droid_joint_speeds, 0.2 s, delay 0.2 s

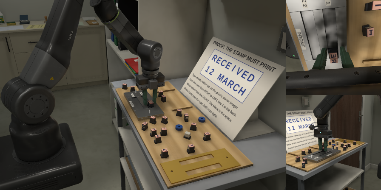R joints -21 41 95 0 44 -63, 513 107 43, 0 0 -100, 99 -10 0, 30. Torso joints 485. Base. Camera 108 -727 554, 36 81 -46, 91 -41 0

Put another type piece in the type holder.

[0.03, -0.12, -0.04, 0.00, 0.17, 0.06, 0.72, 0.000, 0.000, 0.000, 0.00]
